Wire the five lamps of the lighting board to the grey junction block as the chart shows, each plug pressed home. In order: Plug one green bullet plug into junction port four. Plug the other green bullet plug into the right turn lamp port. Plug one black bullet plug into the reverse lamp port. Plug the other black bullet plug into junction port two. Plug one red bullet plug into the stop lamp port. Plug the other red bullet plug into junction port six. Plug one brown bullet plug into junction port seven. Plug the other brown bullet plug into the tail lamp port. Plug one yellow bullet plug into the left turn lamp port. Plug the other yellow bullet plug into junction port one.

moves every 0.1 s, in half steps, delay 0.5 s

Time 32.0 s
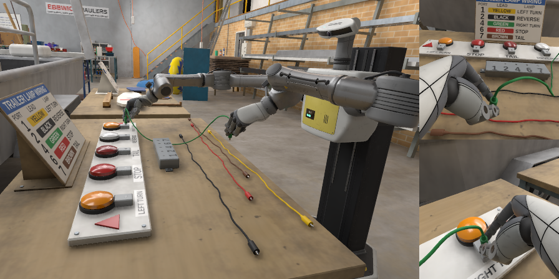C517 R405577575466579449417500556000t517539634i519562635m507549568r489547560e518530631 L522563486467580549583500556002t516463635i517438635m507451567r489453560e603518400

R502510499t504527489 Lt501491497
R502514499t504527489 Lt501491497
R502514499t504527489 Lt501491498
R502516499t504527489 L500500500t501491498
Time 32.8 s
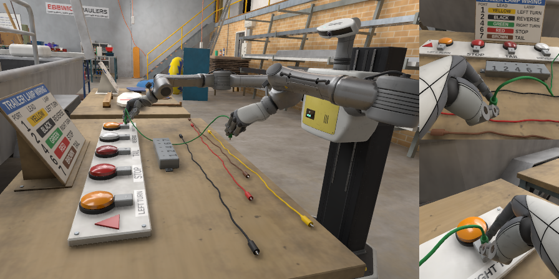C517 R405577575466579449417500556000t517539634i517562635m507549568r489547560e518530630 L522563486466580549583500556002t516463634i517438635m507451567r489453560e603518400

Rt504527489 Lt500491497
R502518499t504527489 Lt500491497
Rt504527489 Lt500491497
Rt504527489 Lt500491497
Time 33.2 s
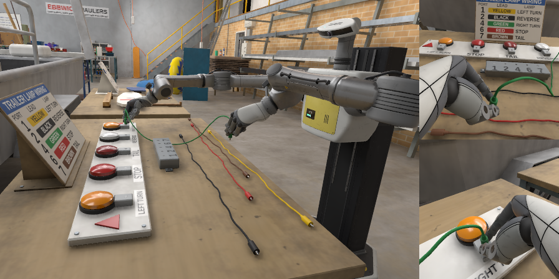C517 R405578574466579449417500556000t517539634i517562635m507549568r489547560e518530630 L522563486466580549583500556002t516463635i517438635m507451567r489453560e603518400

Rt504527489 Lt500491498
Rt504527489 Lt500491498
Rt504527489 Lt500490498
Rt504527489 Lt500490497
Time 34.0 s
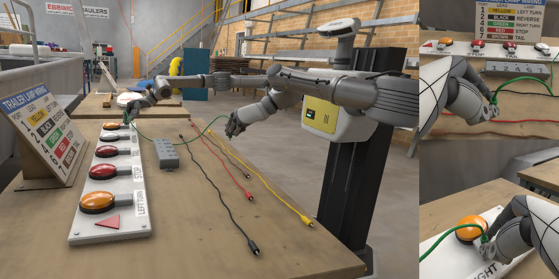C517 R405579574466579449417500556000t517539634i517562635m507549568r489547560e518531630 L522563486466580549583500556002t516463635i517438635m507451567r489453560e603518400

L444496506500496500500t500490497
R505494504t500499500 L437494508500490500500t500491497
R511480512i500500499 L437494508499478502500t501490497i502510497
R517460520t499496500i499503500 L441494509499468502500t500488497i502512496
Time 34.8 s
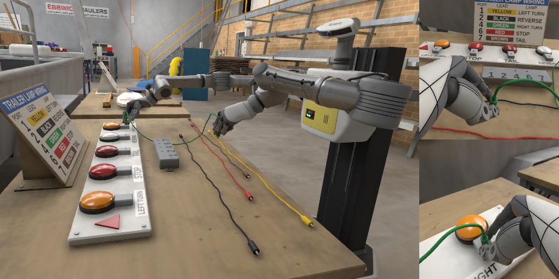C517 R405578575466579449417500556004t516537634i517564635m507549568r489547560e519530632 L507563487464581547579499561002t516463634i517438635m507451567r489453560e591520406

R568438483522490496500r500499505 L450500508499464502500t501480493
R577458473520490496500m499499504r500499504 L447504509499464502500t501480494
R569474473518494497500m499500502 L445510509498464501500t501480494
R552484478512496495500m500500502 L447510509498468501500t501481494i503519493
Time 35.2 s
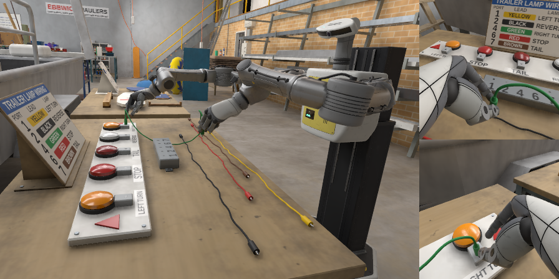C517 R409565580467581451416499554012t515531634i516571636m507548573r489545564e522521639 L494562489453580537562499579002t516463634i517438635m507451567r489453560e577521417

R529490488 L454510507499476502500t501480493
R510496495502498499500 L468508503499484502500t501480493
L485502500t501480493
L500498500500496500500t501482494i503517493
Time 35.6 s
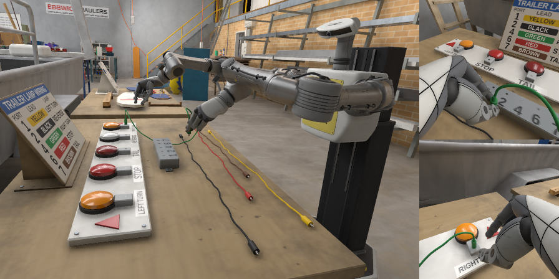C517 R423554577471588461413493549012t515531634i516571636m507547578r489544571e525512644 L482563490446580524539499592001t516462635i517438635m507451567r489453560e564522431

Lt500488496i502512496
L502498499499500502500t500491497i501509497
Lt500491497
Lt500490497
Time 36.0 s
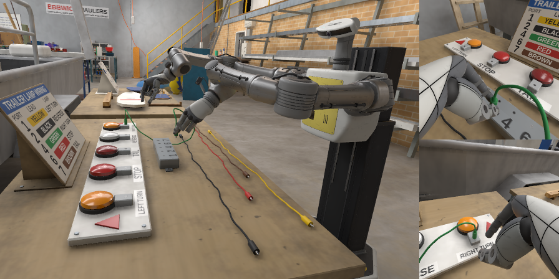C517 R428553575473589465412492547012t515531634i516571636m507547580r489544571e525511644 L473565491442580515524500597001t516462635i517438635m507452567r489453560e559523439

L498500501t501487496i502512496
L482502503t501485495i502513495
L467506507t501485495
L457510510502500501500t501485495i503514494
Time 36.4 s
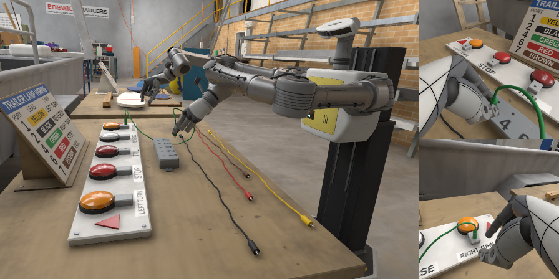C517 R428553575473590465412492547012t515531634i516571636m507547580r489544571e525511644 L473565491442580514524500597002t516463635i517438636m507452567r489453560e559523440

L455516510t501482494i503517493
L462524508t502479493i504520492
L475530505t502476491i504522490
L491528503t502474490i503525489
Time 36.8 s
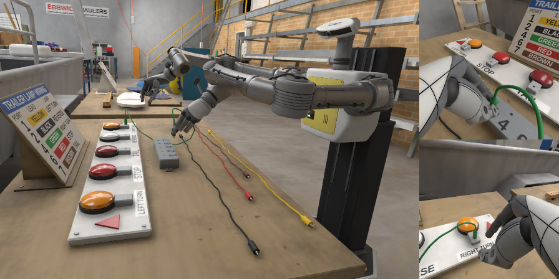C517 R428553575473590465412492547012t515531634i516571636m507547580r489544571e525511644 L470566492442580514524500597002t516463635i517438635m507452567r489453560e557524443

L500522500t502474490
L502516499t501482494i503517494
L502512499t501486496i502513496
L502508499t501486496i502513495
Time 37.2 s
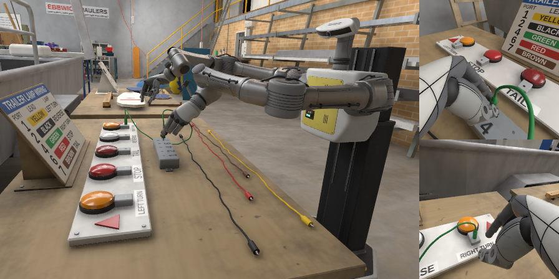C517 R428553575473590465412492547012t515531634i516571636m507547580r489544571e525511644 L461571494442580514523499597001t516462635i520438635m507451567r489453560e554527449

L502506501t501486496
L502506499t501486496
L502506499t501483495i503516494
Lt502480493i504519493
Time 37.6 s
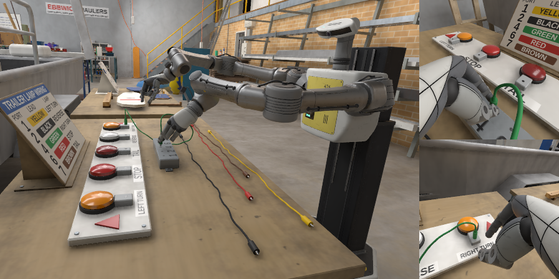C517 R428553575473590465412492547012t515531634i516571636m507547580r489544571e525511644 L460576494442580514523500597001t516462635i517438636m507452567r489453560e554529449

Lt502477492i504521491
Lt502475490i503524489
Lt503472489i500526487
Lt504471488i501527486
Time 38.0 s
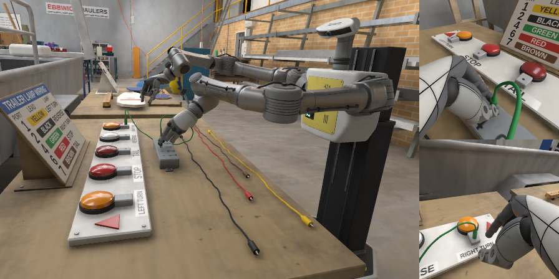C517 R428553575473590465412492547012t515531634i516571636m507547580r489544571e525511644 L460577495442580515524500597002t516463635i517438635m507451567r489453560e554529449

Lt504471488
Lt504471488i505527487
Lt504471488
Lt504471488
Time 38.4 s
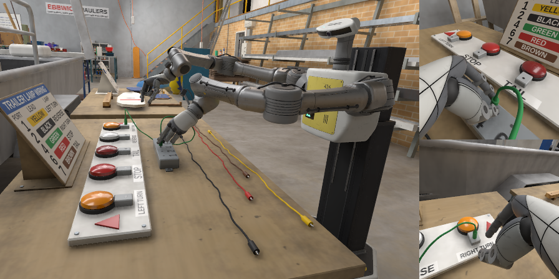C517 R428553575473590465412492547012t515531634i516571636m507547580r489544571e525511644 L460577495442580515524499597001t516462635i520439636m507451567r489453560e554530449

L502504499t504471488
L501508498t504471488
L501512498t504471488
L501512498t504471488
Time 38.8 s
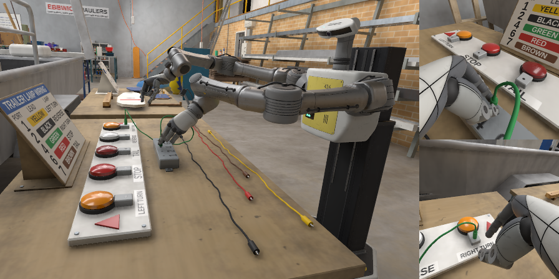C517 R428553575473590465412492547012t515531634i516571636m507547580r489544571e525511644 L460577495442580515524499597001t516462635i517439635m507451567r489453560e554530449

L501512498t504471488
L500514500t504471488
Lt504471488
L501514498t504471488
Lt504471488
L501516498t504471488
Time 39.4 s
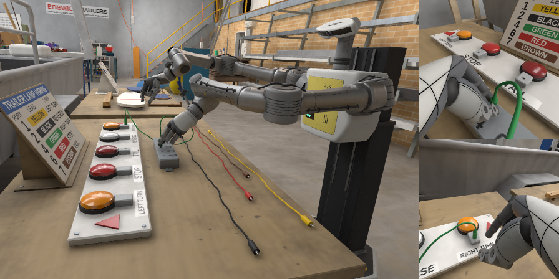C517 R428553575473589465412492547012t515531634i516571636m507547580r489544571e525511644 L460578495441580515524500597001t516462635i517439635m507451567r489453560e554530449

Lt504471488
Lt504471488
Lt504471488
Lt504471488
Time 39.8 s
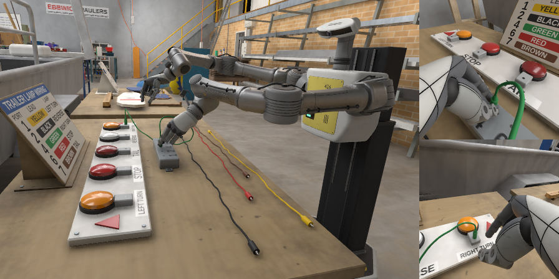C517 R428553575473589465412492547012t515531634i516571636m507547580r489544571e525511644 L460578495441580515524500597001t516462635i517439635m507451567r489453560e554530450

Lt504471488
R505498497502500499500 L501508498t502481493i503518492
R514502494507496498500 L501502498t501495499i501504499
R522504488513494498500 L501498498t500501500i500499500
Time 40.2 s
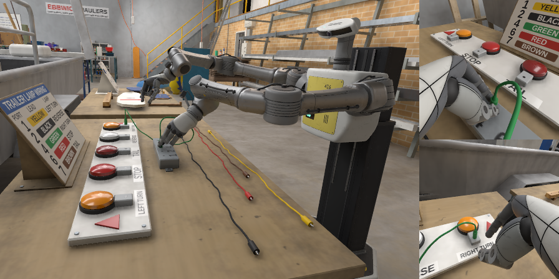C517 R428553575473590465412492547012t515531634i516571636m507547580r489544571e525511644 L460579495441580515524500597001t516462635i517439635m507451567r489453560e554531450

R529504486520492497500
R534504485521492498500 L505492497t500501500
R534506485522492496500 L516476494i500499500
R532504484522490496500 L527456493500502500500t499502500i499497500
R529504486524490497500 L531434493499504498500t499506499i499493500m500501505r500502504
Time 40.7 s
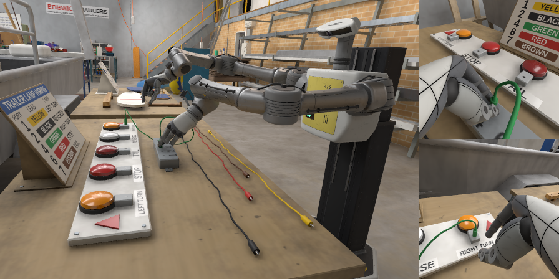C517 R431554574475592469411491545012t515531634i516571636m507547580r489544571e525510644 L460579495442580515524499597003t516464635i517437636m507451567r489453560e554530450

R527504485524490497500 L534420483493504494500t499505499r500503507
R527504485524490497500 L539426460488508486500m500501508r500503507
R527506485522492496500 L543444433483512480500i500498500m500500505r500501506
R525506487522492496500 L547468414480514477500m500499504r500500504
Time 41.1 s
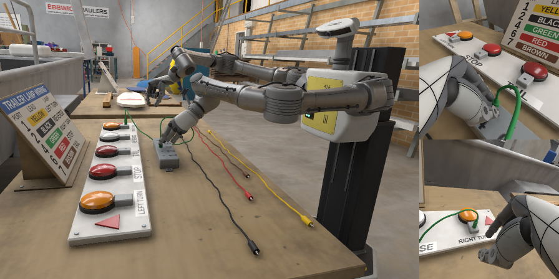C517 R436555572478596481408487538012t515531634i516571636m507547580r489544571e525508642 L461575494442580515524500597004t516465635i517437635m507451567r489453560e555529448

R525504487524490497500 L546488407478516477500m500500502e544482438
R525504487525490495500 L544498409476518474500t500499500m500500502
R525504487524490497500 L541500410476516474500m500500502r500500501
R524506488524492497500 L540500416476516474500m500500502
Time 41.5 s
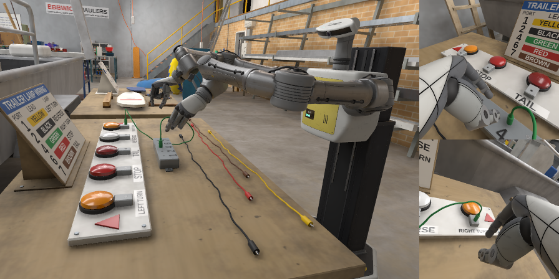C517 R443557569481598498405483527012t515531634i516571636m507547580r489544571e523505638 L470560486450586511530505595012t515470634i516430635m507453576r489457568e560516439

R524506488522492496500 L541502420476516476500
R522506488522490496500 L538502422476516476500m499500501
R524506488524490497500 L537502424476516474500
R524508488524492497500 L537502425476516474500m500500501
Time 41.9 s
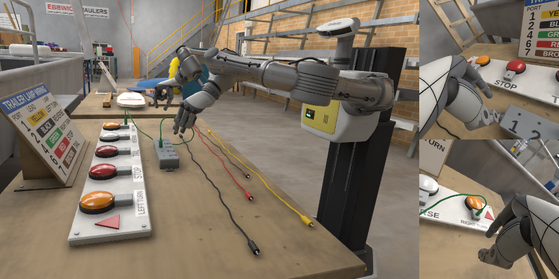C517 R448558567483598514403481517012t515531634i516571636m507547580r489544571e522503633 L480559465467594500544515589012t515469634i517429635m507453578r489456571e570511426

R522508488522492496500 L536502427476516476500
R522508488522490496500 L537502425476516476500
R524508490524490497500 L536502427476516476500
R526510491524490497500 L536504427476516474500
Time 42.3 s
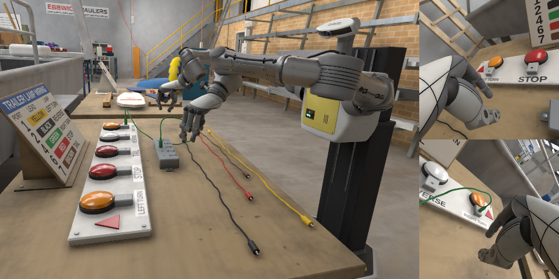C517 R453560565484594530402482507012t515531634i516571636m507547580r489544571e520501628 L489560448484598486558521579012t515469634i517429635m506453580r489456571e578507418

R524510488522492496500 L537504425476516474500
R524512490522492496500 L537504425476516476500
R524514488524490497500 L537504425476518476500
R524516490524490497500 L539506424476518476500
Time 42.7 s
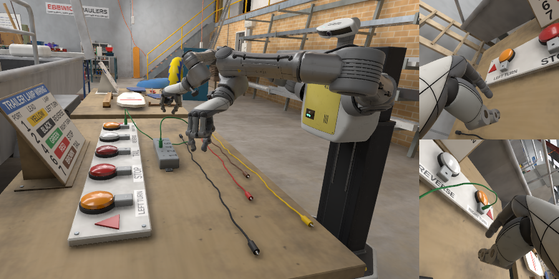C517 R457562564484588544401484497012t515531634i516571636m507547580r489544571e519500623 L497561431499595469571523567012t515469634i517429635m507453580r489456571e586503412

R524516490522492496500 L542510421476516476500
R524518490522492496500 L544516417476516476500
R524522490524490497500 L544522417478516477500
R524528490522490496500 L544532415478516477500
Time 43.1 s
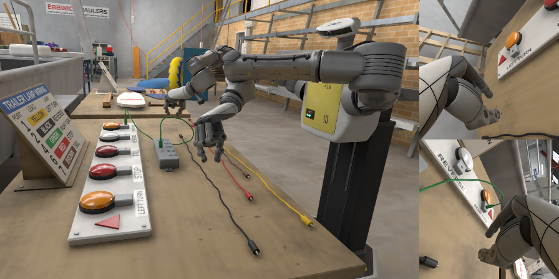C517 R462565562483580558402488487012t515531634i516571636m507547580r489544571e518500617 L505562413511587452583519553012t515469634i517429635m507453580r489456571e595501407

R523530492520492496500 L544542417477514479500
R521528494518494497500 L540546422480514482500
R518526495515494498500 L538544430486512485500
R518526495 L531534445490506491500
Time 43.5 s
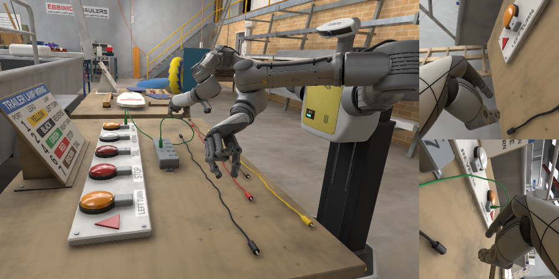C517 R467569560480569570403493478012t515531634i516571636m507547580r489544571e516500609 L515565394519574436591511539012t515469634i517429635m507453580r489456571e604501402

R515522498e497512480 L522522461495502496500
R510512501e500502487 L511510483
hold
R501498502 L501496502
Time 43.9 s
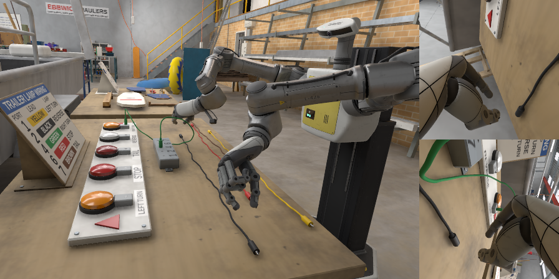C517 R471575558477559577404499473012t515531634i516571636m507547580r489544571e515503603 L523575376522561424596502529012t515469634i517429635m507453580r489456571e612504398

hold
hold
hold
R501500504 L501496504
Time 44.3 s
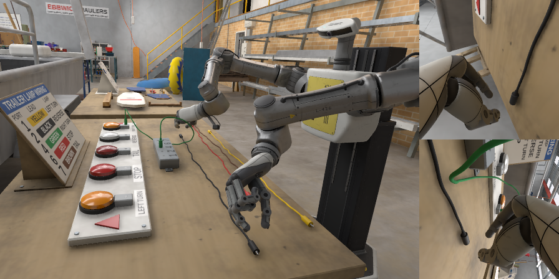C517 R473578557477559578404499472012t515531634i516571636m507547580r489544571e515503601 L526578370522559422596501528012t515469634i517429635m507453580r489456571e614505397

R500500506 L500496506
hold
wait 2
R496512507 L499512498t500502500i500499500
R490528512 L497528495
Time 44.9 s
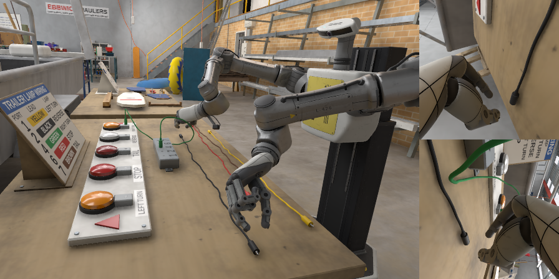C517 R473578558477559578404499472012t515531634i516571636m507547580r489544571e515503601 L526578371522559422596501528012t515469634i517429635m507453580r489456571e614505397

R488538511 L497536495
R491538508500498500500 L497536497
R496536505 L500532500
R501528504 L501526502
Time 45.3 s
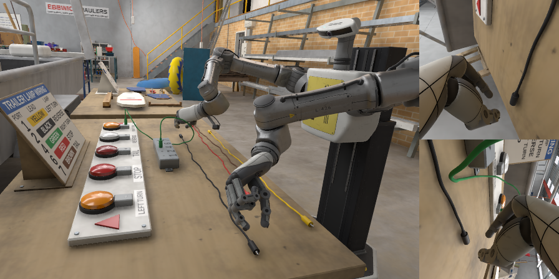C517 R473578558477559578404499472012t515531634i516571636m507547580r489544571e515503601 L526578371522559422596501528012t515469634i517429635m507453580r489456571e614505397

R503516503 L503514503
hold
L501496502
hold
